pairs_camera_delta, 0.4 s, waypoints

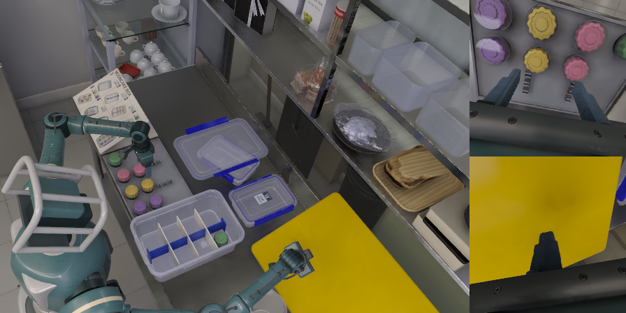R 250 359 1521, 36 17 92, -45 -83 34, 0. L -366 41 1737, -10 64 76, -50 -69 52, 80. Base. Camera 1508, 11 -64 -76

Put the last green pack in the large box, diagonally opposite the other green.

L: position x=-120 y=-64 z=+66 rotation rx=+0.1 ry=-0.2 rz=+0.1 | base forward=+0 left=+0 turn_left=+0.0
